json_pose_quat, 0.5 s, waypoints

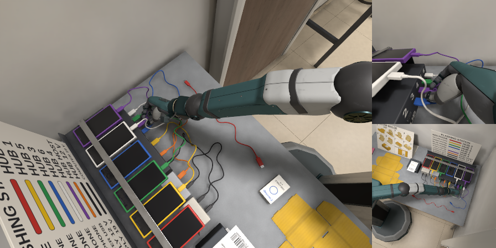R 696 488 48, 9 71 -69, 98 -18 -6, 6, tips 17 31 125, 15 61 125, 6 43 75. Base. Camera 396 501 719, 27 -16 -95, -64 -77 -5
{"arm": {"position": [0.696, 0.488, 0.048], "rotation": [0.269, -0.714, -0.581, -0.283], "gripper": 0.006, "thumb": [0.017, 0.031, 0.125], "index": [0.015, 0.061, 0.125], "middle": [0.006, 0.043, 0.075]}, "base": [0.000, 0.000, 0.000]}

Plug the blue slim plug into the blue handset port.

{"arm": {"position": [0.697, 0.468, 0.074], "rotation": [0.266, -0.718, -0.576, -0.285], "thumb": [0.015, 0.032, 0.124], "index": [0.015, 0.062, 0.125], "middle": [0.006, 0.044, 0.075]}}
